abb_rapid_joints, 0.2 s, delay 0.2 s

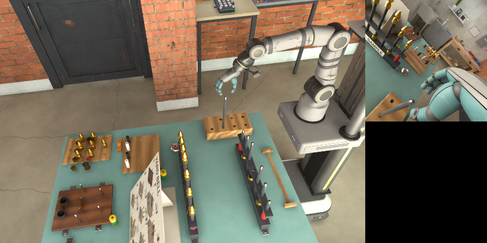R joints -7 -3 -7 101 -1 45 1, 497 14 284, -1 0 -100, 100 0 -1, 39, tips 13 13 105, 20 65 105, 5 65 105. Torso joints 550. Base. Camera 755 892 1070, -5 -68 -73, -99 12 -5
MoveAbsJ [-6.9,-2.9,-6.5,101.1,-0.9,45.4,0.9], vmax, fine, tool0;
g_MoveTo 38.8;
Set_thumb [12.6,13.5,104.7];
Set_index [19.9,65.0,105.0];
Set_middle [5.2,64.9,105.1];
Set_torso [549.7];
Set_base [0.0,0.0,0.0];

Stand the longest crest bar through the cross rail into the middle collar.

MoveAbsJ [-6.9,-2.7,-6.4,103.4,-1.0,43.0,1.2], vmax, fine, tool0;
g_MoveTo 34.5;
Set_thumb [12.6,16.5,104.7];
Set_index [19.9,64.0,105.0];
Set_middle [5.2,63.9,105.1];
Set_base [0.1,0.1,0.0];
